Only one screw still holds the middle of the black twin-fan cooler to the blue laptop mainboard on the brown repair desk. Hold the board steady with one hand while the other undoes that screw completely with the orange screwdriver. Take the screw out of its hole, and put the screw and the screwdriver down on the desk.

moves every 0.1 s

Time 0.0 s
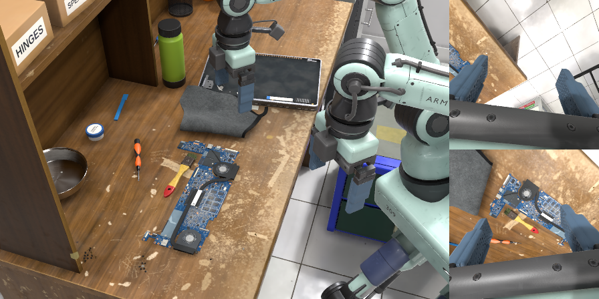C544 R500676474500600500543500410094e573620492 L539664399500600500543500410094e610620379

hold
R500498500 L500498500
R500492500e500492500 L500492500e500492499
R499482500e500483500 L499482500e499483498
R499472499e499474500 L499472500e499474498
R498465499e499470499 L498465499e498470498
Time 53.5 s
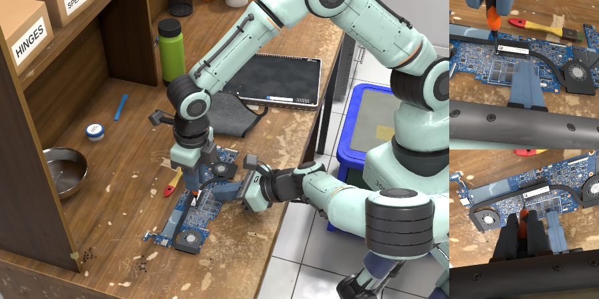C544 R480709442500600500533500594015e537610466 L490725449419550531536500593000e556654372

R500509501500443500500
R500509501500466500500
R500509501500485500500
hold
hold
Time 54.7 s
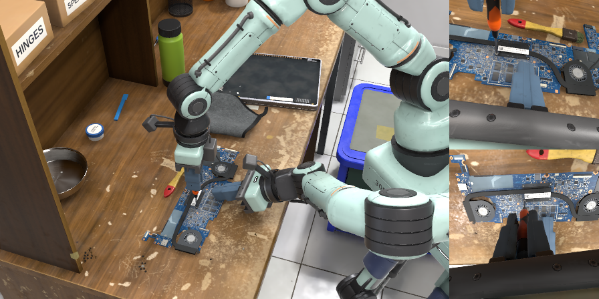C544 R480709442500600499528501596015e537610468 L490725449419550531536500593000e556654372

R500502500501575499500
R500502500500576500500
R500502501500576500500
R500502501500576500500
R500502500500576499500e505499479
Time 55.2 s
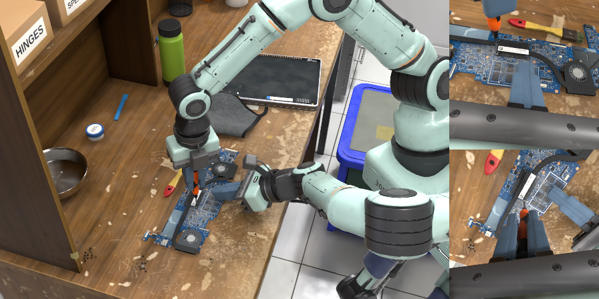C544 R479709442500600500596501527015e539609462 L490725449419550531536500593000e556654372

R500502500500576499500
R500502500500576499500
R500502500500577500500
R500502500500577500500
R500502500500577500500
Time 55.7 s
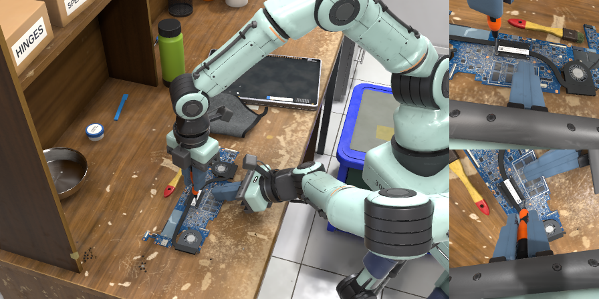C544 R480709442500600500574500432015e541609454 L490725449419550531536500593000e556654372

R500502500500576500500e505505475
R500502500500576499500
R500502500500576500500
R500502500500576500500
R500502500500576500500
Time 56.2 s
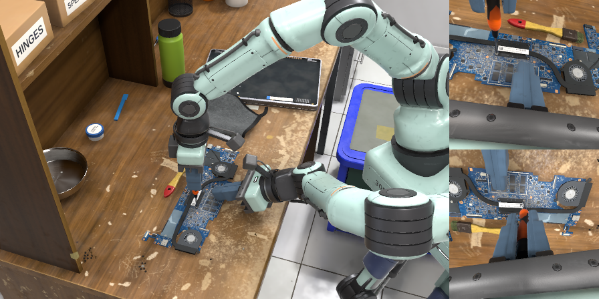C544 R480709442500600500481500402015e543610445 L490725449419550531536500593000e556654372

R500502500500576500500e505511472
R499502500500577500500
R499502500500576500500
R499502500500576500500
R500502500500576500500
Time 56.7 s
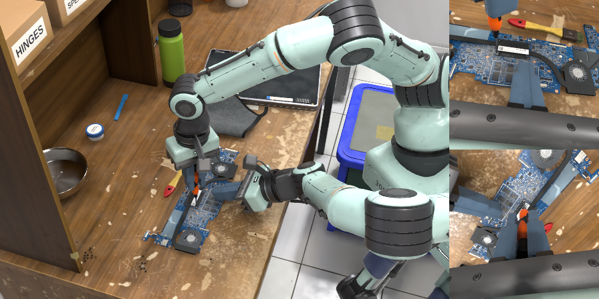C544 R480709442500600500407500465015e545614435 L490725449419550531536500593000e556654372

R500502500500576500500
R500502500500577500500e504518474
R499502500500577500500
R499502500500577500500
R499502500500576500500
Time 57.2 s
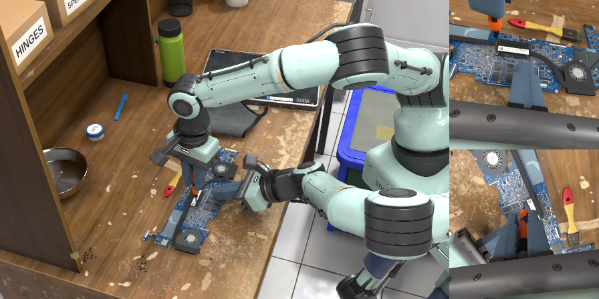C544 R480709442500600499421500561015e546620426 L490725449419550531536500593000e556654372

R499502500501576500500
R500502500501576500500e503521480
R500503500501572500500
R500506500500554500500
R500509500500528500500
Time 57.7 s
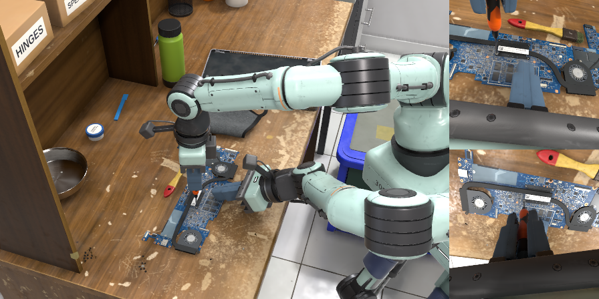C544 R480709442500600500506500600015e547627419 L490725449419550531536500593000e556654372

R500509500500490500500
R500509500500458500500e497496506
R500509500500436499500
R500509500500426499500
R500509500500423499500
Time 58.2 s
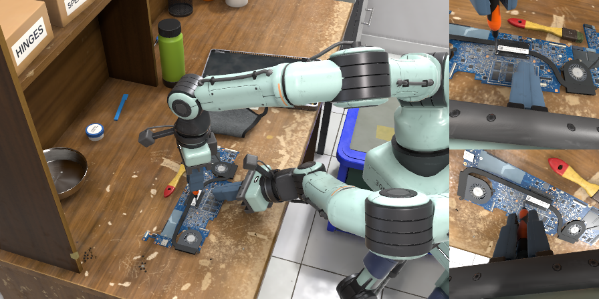C544 R479709442500600500464500593015e547625422 L490725449419550531536500593000e556654372

R500509500500421500500
R500509500500421500500
R500509500500420500500e494487520
R500509500500421499500
R500509500500421499500
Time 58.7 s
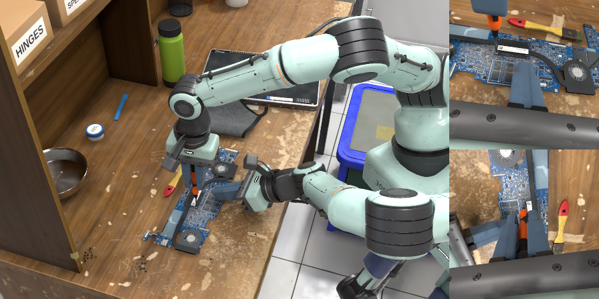C544 R479709442499600500401499516015e546618430 L490725449419550531536500593000e556654372

R500509500500421499500
R500509500500420500500
R500509500500420500500
R500509500500420500500
R500509500501420499500e492494522
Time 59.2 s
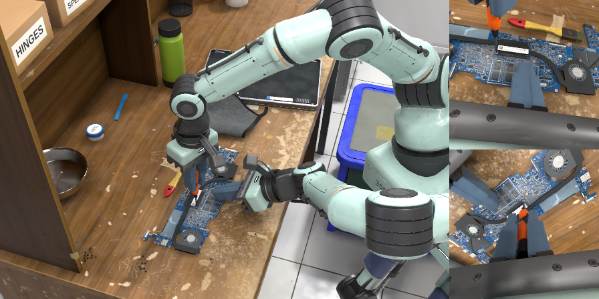C544 R479709442499600500436499424015e544612440 L490725449419550531536500593000e556654372

R500509500501420499500e492496522
R500509501501420499500e492497521
R500509501500420499500e492498523
R500509501500420499500
R500509501500420500500
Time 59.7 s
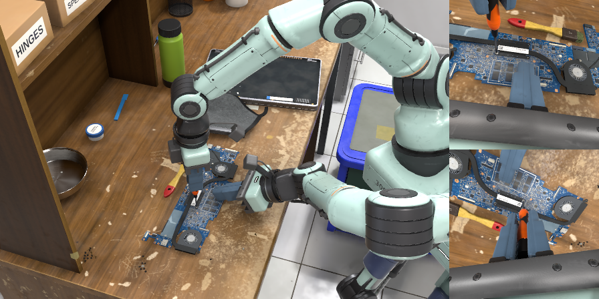C544 R479709442500600500533500406015e542610449 L490725449419550531536500593000e556654372

R500509501500420500500
R500509501500421500500
R500509501500421500500
R500509501501420500500
R500509501501420500500e493503516
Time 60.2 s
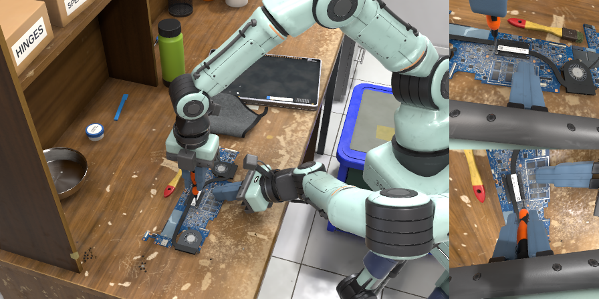C544 R479709442500600500598500481015e540609458 L490725449419550531536500593000e556654372

R500508501500420500500e493503515
R500508501500421500500
R499508501500425500500
R499508501500444500500
hold
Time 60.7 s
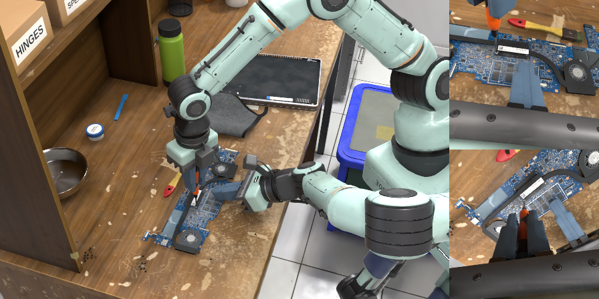C544 R480709442500600500569500572015e538610464 L490725449419550531536500593000e556654372

hold
R500508501500495500500
hold
hold
R500482501501479500500
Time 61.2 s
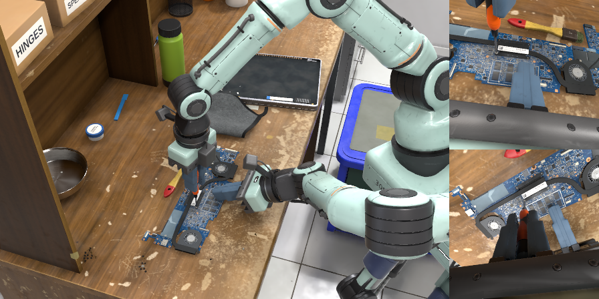C544 R479709442500600499560501580015e538610465 L490725449419550531536500593000e556654372

R500459501501463500500
R500453503500462500500
R501463506500476500500
R504481513500494500500
R505490519500507500500
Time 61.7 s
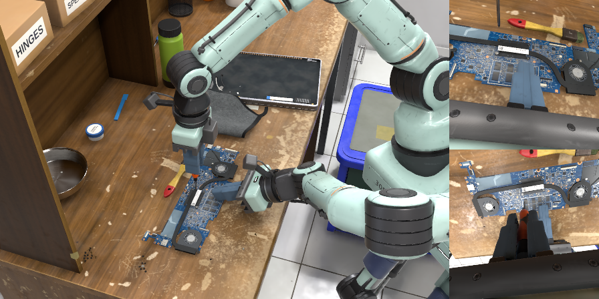C544 R480697443500600500529500596015e542605470 L490725449419550531536500593000e556654372

R508493529500526500500 L500500500
R511495538500544499500 L500496500499500499510
R513497545500560499500 L498490498499500498500
R514499547500568500500 L493484496498499496520
R514500548500572500500 L486486492498498494500
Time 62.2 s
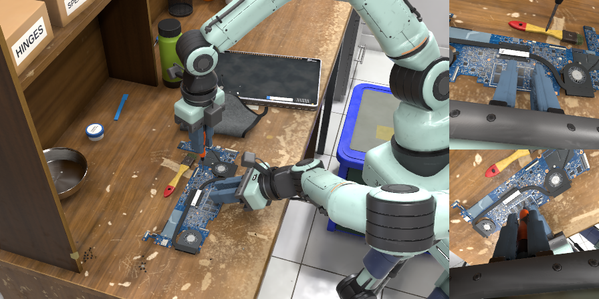C544 R484695457500600500575500566015e547601476 L489723449420552531536500593023e557651372

R514500547500574500500 L479490488497497492500
R513500544500575500500 L474496486497497490500
R511500538500573499500 L472498485497497490500
R508500528500563500500e508495502 L475502487497497490500
R506500519500549499500 L480504489497497491500
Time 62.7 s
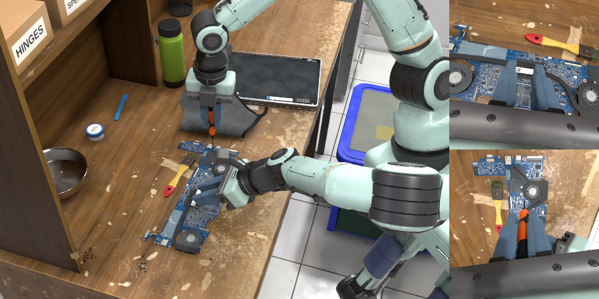C544 R489695474500600500597500475015e553597481 L480721444426562525532500595023e558643377

R503500510500530500500 L488505494
R502500505 L494505497499499496500
R501500502500506500500
hold
hold
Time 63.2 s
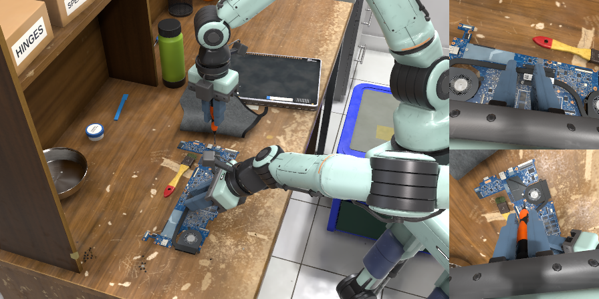C544 R490695476500600500586500450015e554597480 L477722442429567523531500595023e557642380

hold
L500502500500499500493
L500504500
L501506500
L501508501500500500500
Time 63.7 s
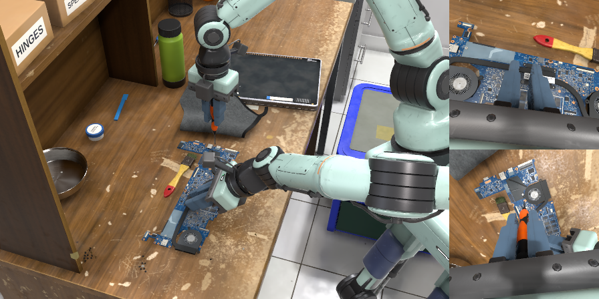C544 R490695476500600500586500450015e554597480 L477723442429567522530500595016e557642380

L501507501
L500506501
hold
hold
hold
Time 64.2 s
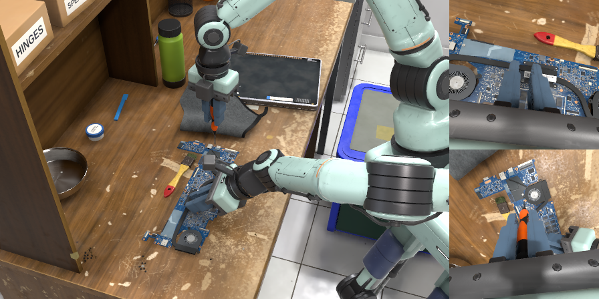C544 R490695476500600500586500450015e554597480 L477725443429567523530500595016e557644380

L500500500500500500484
hold
hold
hold
hold
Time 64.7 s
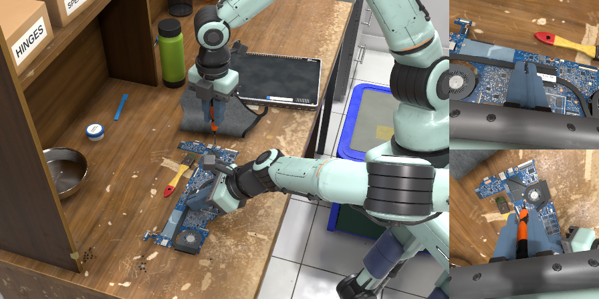C544 R490695476500600500586500450015e554597480 L477725443429567523530500595003e557644380

hold
L500499500
L500498500
L500496500
L501495500
L501495500
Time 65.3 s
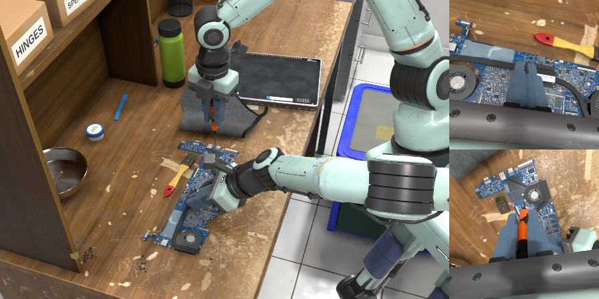C544 R490695476500600500586500450015e554597480 L477724443429567523530500595003e557643380

hold
hold
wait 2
L502497500
L507495499
L518493499
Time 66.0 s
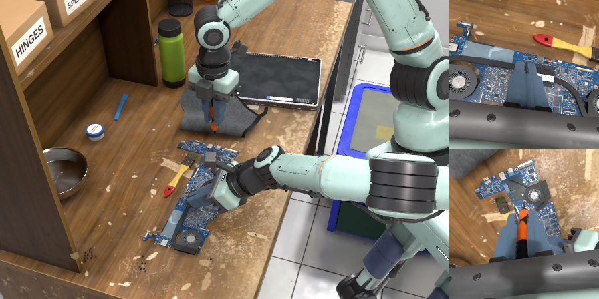C544 R490695476500600500586500450015e554597480 L478723443429567523530500595003e557642380

L530494498
L541496497
L547500497
L546505497e507492486
L540509498e504497490
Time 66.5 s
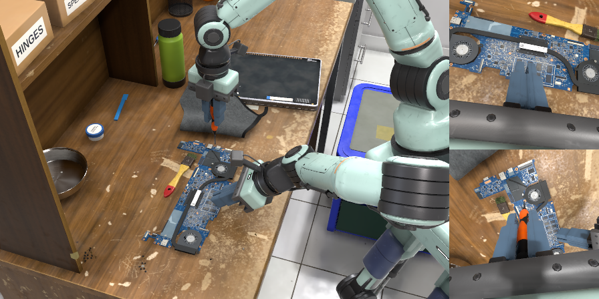C544 R490695476500600500586500450015e554597480 L492722441429567523530500595003e560638374

L527511499e501503494
L514513499
L505511499
L501508499500500500513
hold
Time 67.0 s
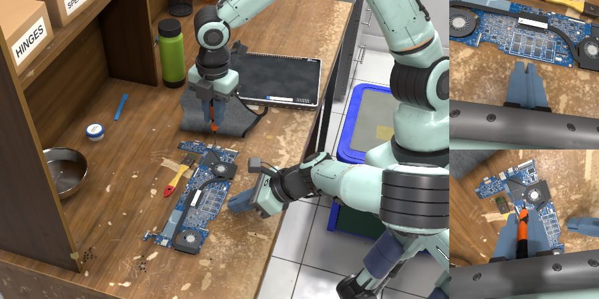C544 R490695476500600500586500450015e554597480 L499726441429567523530500595015e560640372

hold
hold
hold
L500497500
L501492500500501501500
L501481501502502505500
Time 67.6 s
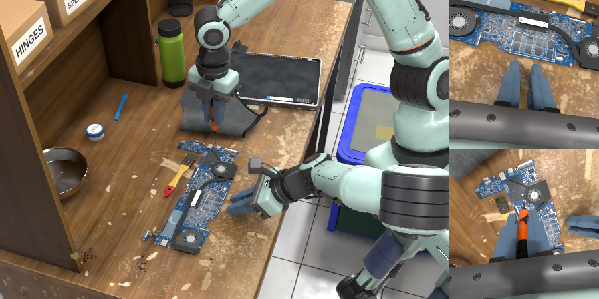C544 R490695476500600500586500450015e554597480 L499726441429567523530500595016e560640372

L502472504505504510506
L502464515508506517500
L503459528510508523508
L505459544512509527500
L506461553512509529506
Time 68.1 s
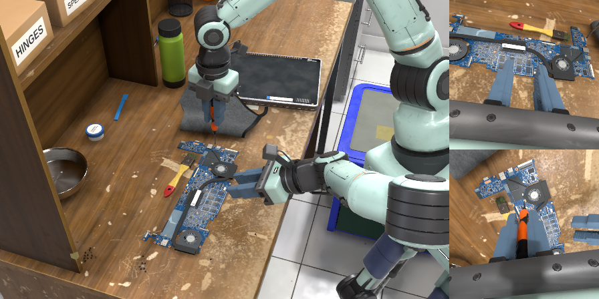C544 R490695476500600500586500450015e554597480 L500713447419548534538498593030e561642367

L505465558513509529500e484536520
L503467557513508529500
L495473551512507527500
L489480541510506523500
L485488528507505516500
